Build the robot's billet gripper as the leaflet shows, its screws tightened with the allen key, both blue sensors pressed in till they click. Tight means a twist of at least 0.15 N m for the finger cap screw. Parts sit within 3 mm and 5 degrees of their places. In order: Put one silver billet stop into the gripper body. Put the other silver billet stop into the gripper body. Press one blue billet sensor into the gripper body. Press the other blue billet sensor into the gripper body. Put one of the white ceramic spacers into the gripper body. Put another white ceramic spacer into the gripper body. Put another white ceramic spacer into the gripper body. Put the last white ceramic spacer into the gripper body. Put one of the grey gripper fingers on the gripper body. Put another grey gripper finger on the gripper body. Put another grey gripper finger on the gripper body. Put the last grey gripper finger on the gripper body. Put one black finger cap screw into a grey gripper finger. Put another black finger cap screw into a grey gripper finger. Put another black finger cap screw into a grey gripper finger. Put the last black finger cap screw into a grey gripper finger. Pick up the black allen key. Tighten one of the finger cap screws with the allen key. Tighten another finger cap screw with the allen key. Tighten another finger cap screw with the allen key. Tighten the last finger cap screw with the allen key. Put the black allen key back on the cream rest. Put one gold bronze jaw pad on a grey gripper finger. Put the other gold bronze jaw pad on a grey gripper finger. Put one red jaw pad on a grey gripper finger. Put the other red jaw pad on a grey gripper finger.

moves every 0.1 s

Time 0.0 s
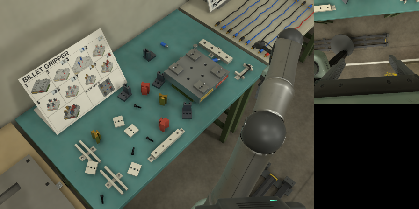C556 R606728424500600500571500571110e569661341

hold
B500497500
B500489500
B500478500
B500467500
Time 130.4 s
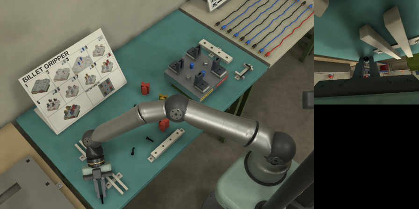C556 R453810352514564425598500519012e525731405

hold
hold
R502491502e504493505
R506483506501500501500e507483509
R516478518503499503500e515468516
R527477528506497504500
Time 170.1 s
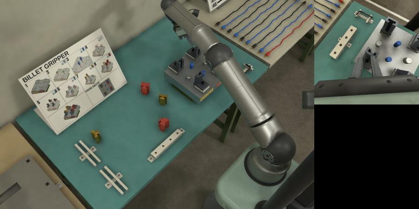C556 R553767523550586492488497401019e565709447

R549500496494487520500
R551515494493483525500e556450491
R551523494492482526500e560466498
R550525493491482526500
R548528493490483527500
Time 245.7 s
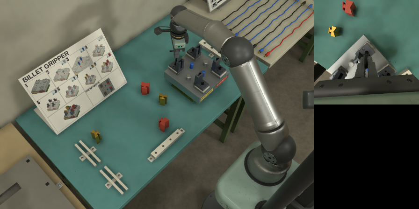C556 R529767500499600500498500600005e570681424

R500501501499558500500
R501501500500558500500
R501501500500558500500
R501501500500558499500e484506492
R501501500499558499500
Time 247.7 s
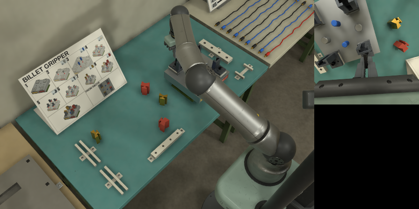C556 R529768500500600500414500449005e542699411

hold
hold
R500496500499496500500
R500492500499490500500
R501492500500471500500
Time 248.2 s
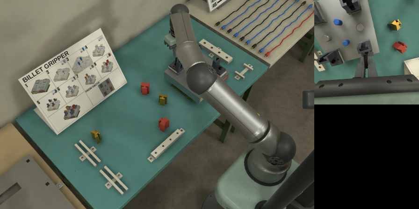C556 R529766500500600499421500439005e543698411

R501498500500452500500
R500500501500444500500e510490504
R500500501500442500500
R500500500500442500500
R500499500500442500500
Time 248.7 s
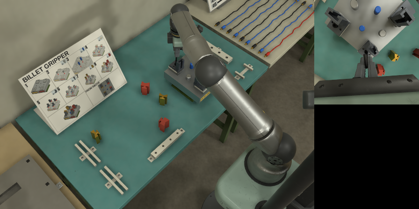C556 R530766500500600500516500401005e549692413

R500499501500442500500
R500500501500442500500e511492505
R500500501500442500500
R499500500500442500500
R500500500500442500500
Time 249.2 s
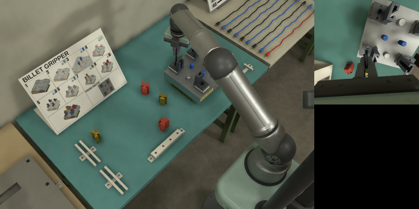C556 R529765501500600500596500472005e557687417

R500500500500442500500
R499500500500442500500
R499499500500442500500e510496506
R500500500500442500500
R500500500500442500500
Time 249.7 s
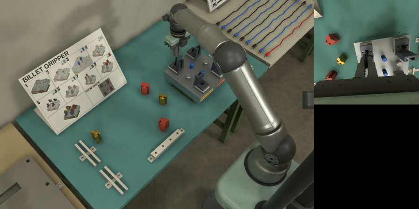C556 R529766501500600500568500574005e564683420

R500500500500442500500
R499500499500442500500
R500499499500442500500
R500499499500442500500
R500500500500442500500e509498505
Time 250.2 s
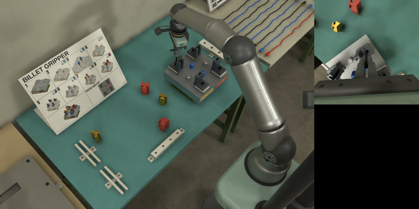C556 R529765500499600499463500593005e571681425

R500500500500443500500
R500501500500448500500
R501501500501457500500
R500502499500475501500
R500502499500491500500
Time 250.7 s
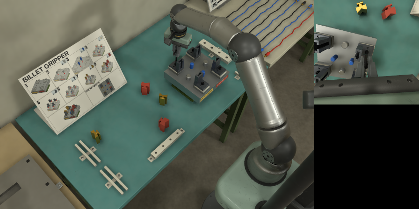C556 R529766500499600499410500544005e576680427

R500505500
R500506500500500500500
hold
R500501500
hold
hold
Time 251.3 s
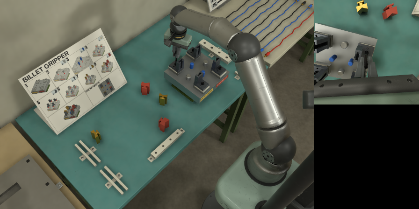C556 R529768500500600500410500543005e575681428

R500501500500523500500
R500501500500546500500
R500501500500555500500
R500501500500557500500e486503492
R500501501499558500500
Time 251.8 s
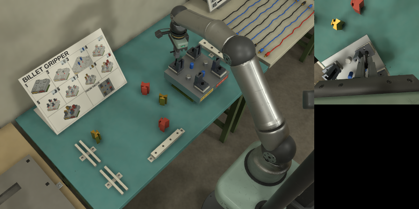C556 R529768500499600500477500597005e571681425

R500501501499558499500
R500501500500558499500
R500501500500558500500
R501501500500558500500e485505492
R501501500500558500500
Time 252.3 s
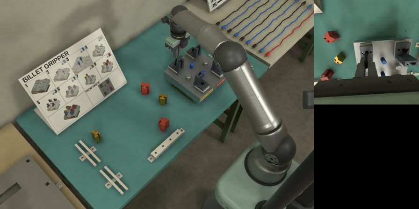C556 R529768501499600500570500572005e564683421

R501501500500558499500
R501501500499558500500
R501501500499558500500
R501501499500559499500e484509493
R500501499500559499500
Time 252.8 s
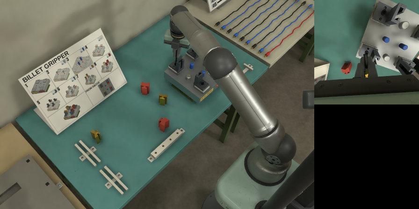C556 R529768501500600500591500458005e557687417

R500501499500556500500
R501501499500546500500
R500501499500536500500e489508496
R500501500499532500500
R500501499499531500500
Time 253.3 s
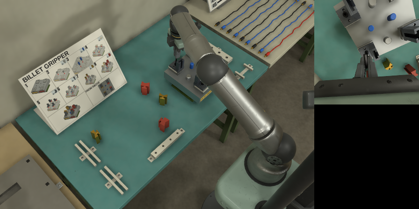C556 R530768501500600500534499406005e551691415

R500501499500531500500
R500501499500531500500
R500501500500531500500
R500501500500529500500
R501501500500518500500
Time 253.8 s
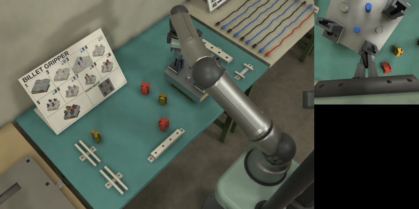C556 R529768500500600499481499402007e547694414

hold
R501501499501502500500
hold
hold
R501501500501493500500
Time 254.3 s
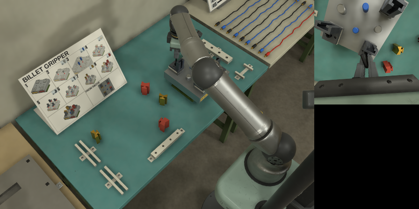C556 R529768500500600499480499402007e547694413

R501500500501485500500e501498499
R501498500500480500500
R501494501500476500500
R504484503500473500500
R507478506500469500500
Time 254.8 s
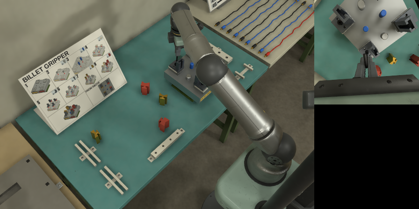C556 R531763501500600500524500403006e550691414

R508482508500461500500
R508487509500453500500
R508489509500450500500e514493510
R509490508499450500500e513495510
R509490508499450500500e515494510
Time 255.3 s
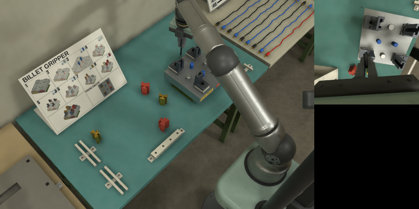C556 R535756506500600499591499459005e559687419

R509490509500450500500e515494510
R509491510500449500500e515496510
R509492510500449500500e515497511
R510492510500450500500e515497511
R510492510500450500500e514498511
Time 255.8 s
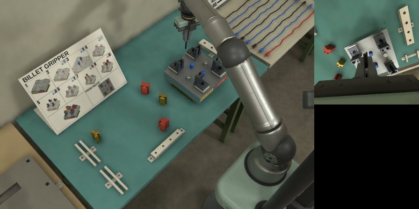C556 R541751512500600500585500552005e567684425

R511493510500449500500e514498511
R511495510500449500500e513499511
R511496511500450501500e513500511
R511498511500450500500
R511500511500449500500
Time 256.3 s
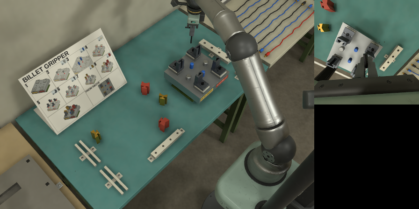C556 R547749517500600500505500600005e575684431

R510503511500449500500
R510507510500450500500
R508510508500450500500
R505512505500454500500
R503513503500461501500
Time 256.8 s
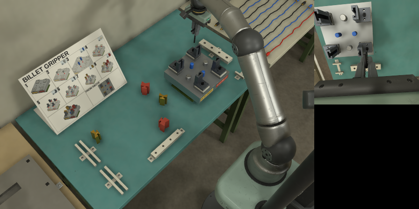C556 R551753522500600499429501570005e581686437

R502513502500472501500
R502512501501484500500
R500508500500492500500
R500503500500497500500
R500501500500499500500
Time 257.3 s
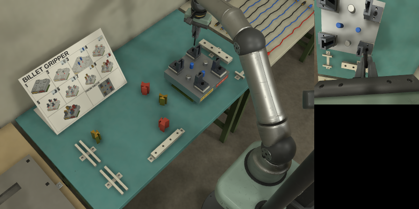C556 R551759522500600500411500545005e583686439

R500500500
hold
hold
hold
R500506500500493500500
R500512500500485500500e498502502
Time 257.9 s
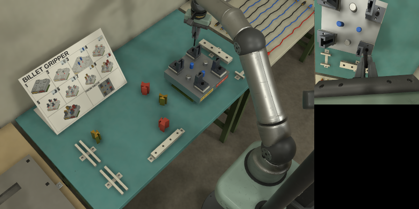C556 R551760522500600500408500538005e583686439

R500515500500484500500
R499513500500487500500
R500507500500492500500
hold
hold
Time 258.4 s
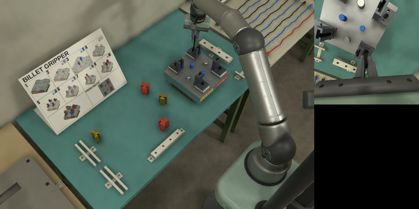C556 R551765522500600499403500522005e583687440

R500501501
R499502501
R499502499
R500501498
R501501499
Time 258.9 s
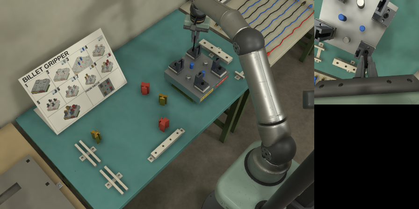C556 R551765522500600500403500523005e583687440

R501501500
R501503501
R500504500
hold
hold
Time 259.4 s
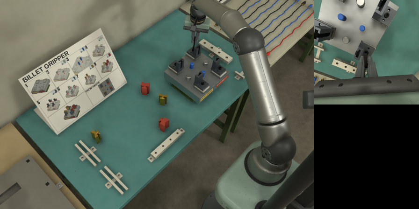C556 R551767522500600500403500523005e583687440

R500500500
hold
R500500500500504500500
R500500500500523500500
R500501500500543500500
R499501500500553500500
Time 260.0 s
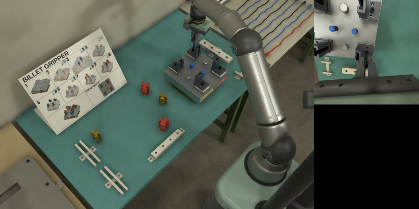C556 R551767522499600500422499563005e581687439

R499501500500557499500
R500501500500558499500
R500501500500558500500e485504495
R500501501500558500500
R500501501500558500500
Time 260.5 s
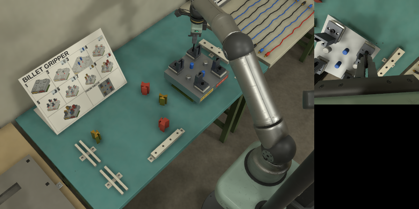C556 R551767523500600500511500599005e574689437

R500500501500558500500
R500500500500558500500
R501500500500558500500
R501500500500558500500e485507496
R501500500500558500500
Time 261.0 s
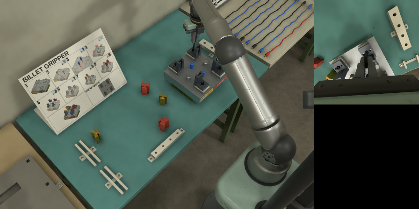C556 R551767523500600500597500523005e567692435

R500500500500558499500
R501500500500558499500
R501501500500558500500
R501501499500558500500e487509497
R501500499500558500500
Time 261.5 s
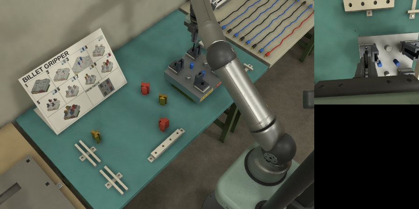C556 R551767523500600500564500423005e561696433

R500500499500558499500
R500500499500558499500
R500500499500558500500e489511498
R501501499500559500500
R500501499500559500500
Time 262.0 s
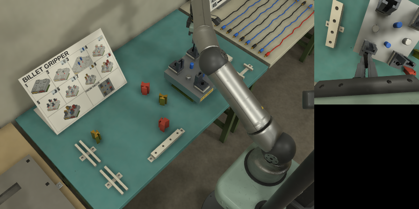C556 R551767522500600500458500409005e555701432

R500501499500558499500
R500500499500557499500e490512500
R500500499500553500500
R500500500500533500500
R500500500499512500500
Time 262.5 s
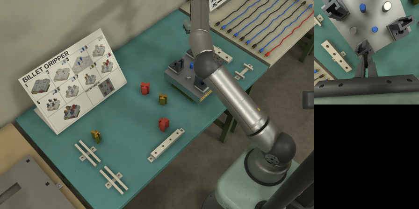C556 R551767522500600500404500471005e551706432

hold
hold
R500495499500497500500
R500491499500490500500
R501493500500471500500
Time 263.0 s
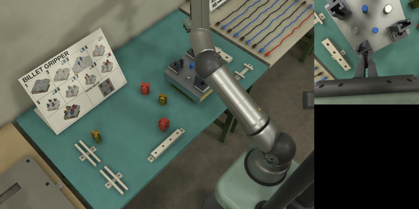C556 R551765522500600499409500459005e552705432

R501499501500452500500e505493501
R500500501500444500500
R500500500500442500500
R501500500500442500500
R501499501500442500500e509492501
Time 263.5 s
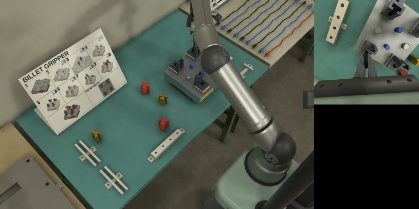C556 R552765522500600500492500400005e556700432

R500499500500442500500
R499500500500442500500
R500500501500442500500
R500500501500442500500
R499500500500442500500e509494502
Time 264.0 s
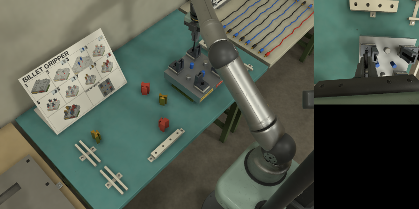C556 R551765523500600500586500449005e562695433

R499500500500442500500
R500500500500442499500
R500499500500442500500
R499500500499442500500
R500500500500442500500
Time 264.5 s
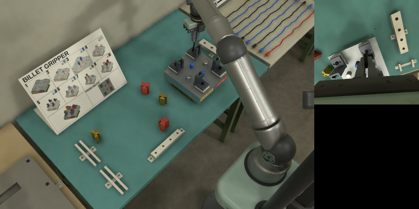C556 R551765523500600500589500545005e569691435

R500500500500442500500e509495502
R499499499500442500500
R499500500500442500500
R500500500500442500500
R500500499500442500500
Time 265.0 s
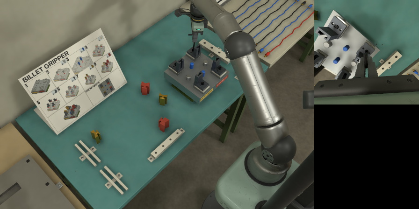C556 R551765523500600500487500599005e575689437

R500500499500443500500
R501500500500448500500
R500501500500456500500e506499502
R500502500500474500500
R500503500
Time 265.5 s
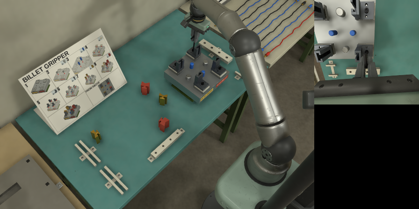C556 R551765522500600499423500564005e580688439

R500505500
R500506499
hold
R500501500500500500500
hold
hold
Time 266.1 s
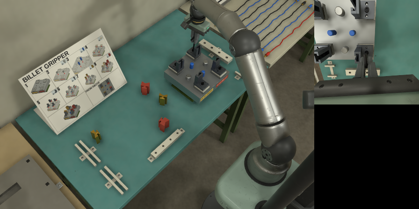C556 R551767522500600500423500564005e579688439

R500501500500522500500
R500501500500546500500
R500501500500555500500
R500501500500557500500
R500501500500558500500e485505496
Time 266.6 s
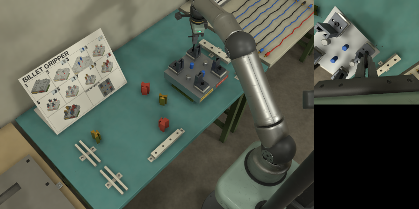C556 R551767522499600500490500600005e576689437

R500501501500558500500
R500500501499558499500
R500500501500558500500
R501501500500558500500
R501501500500558500500e485507496
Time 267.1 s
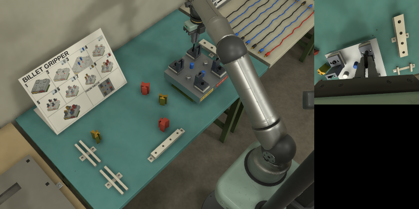C556 R551767523499600500590500543005e569691435

R501500500500558500500
R501500500500558499500
R501500500500559499500
R501500500500559500500
R501500499500558500500e487509497
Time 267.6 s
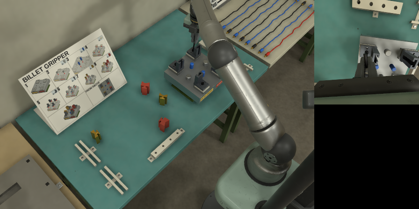C556 R551767523500600500578500437005e562695434

R501500499500558500500
R500500499500558499500
R500500499500558499500
R500500499500558500500
R500500499500558500500e489512499
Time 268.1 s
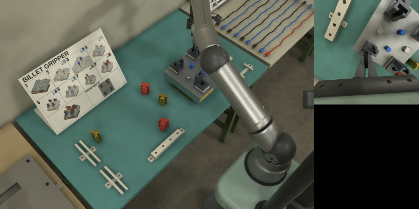C556 R551767522500600500478500403005e556700432

R500500499500558500500
R500500499500558499500
R500500499500557500500
R500500499500553500500e491511501
R500500500499533500500
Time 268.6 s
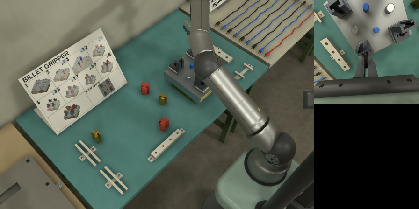C556 R551767522500600500405500469005e551706432

hold
hold
hold
R500496499500497500500
R500491499500491500500
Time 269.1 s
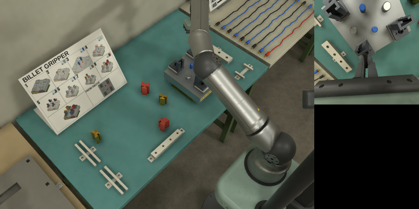C556 R551767522500600499404500471005e550707432

R500492500500472500500
R501498501500452500500
R501501501500443500500e507492501
R500500500500442500500
R500500500500442500500
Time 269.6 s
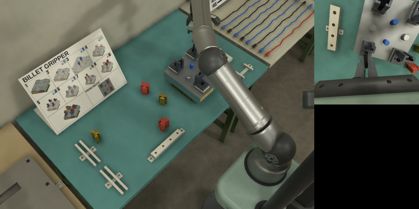C556 R551765522500600499470500405005e554702432

R501499501500442500500
R501500500500442500500
R499500500500442500500e508493501
R500500501500442500500
R500500501500442500500
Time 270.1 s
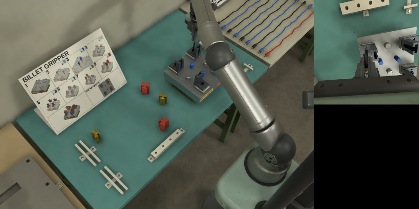C556 R551765523500600500572500431005e560697433

R500500500500442500500
R499499500500442500500
R499500500500442500500e509494502
R499500500500442500500
R499500500500442499500
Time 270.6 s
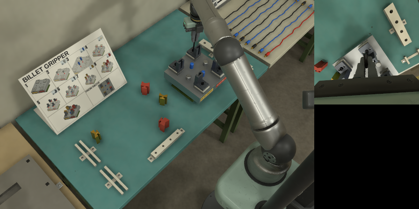C556 R551765523500600500597500524005e566692434

R500499500500442499500
R500500500500442500500
R500500500500442500500
R500500499500442500500e510496503
R500500499500442500500
